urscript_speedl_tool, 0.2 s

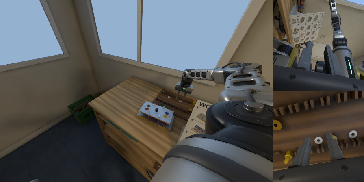R 351 470 557, 2 100 4, -83 0 56, 32. L -251 326 40, 92 0 40, 0 -100 -1, 25. Base. Camera 1326, 0 59 81, 100 0 0

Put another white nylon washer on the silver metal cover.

speedl(in_tool([-0.072, -0.052, 0.029, 0.00, -0.03, -0.13]), a=5) # right
rq_move(180) # right
speedl(in_tool([0.000, 0.000, 0.000, 0.00, 0.00, 0.00]), a=5) # left
rq_move(198) # left
set_base([0.000, 0.000, 0.00])
